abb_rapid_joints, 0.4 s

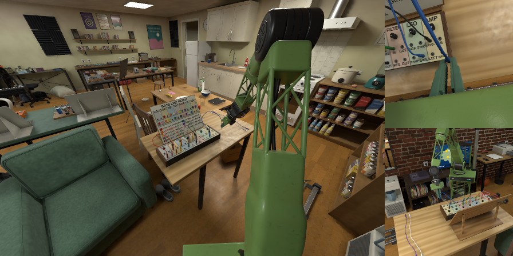R joints 11 32 114 61 23 -103, 850 -67 933, 42 27 -87, 60 -80 4, 9. Torso joints 554. Base. Head -2 35. Camera 28 192 1493, 82 -3 -57, -3 -100 0
MoveAbsJ [10.8,31.9,113.8,61.2,23.1,-103.5], vmax, fine, tool0;
g_MoveTo 8.9;
Set_torso [553.8];
Set_base [0.0,0.0,0.0];
Set_head [-1.9,34.7];

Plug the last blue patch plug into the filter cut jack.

MoveAbsJ [6.8,28.9,123.6,90.2,22.1,-125.8], vmax, fine, tool0;
g_MoveTo 0.0;
Set_head [-2.0,34.7];
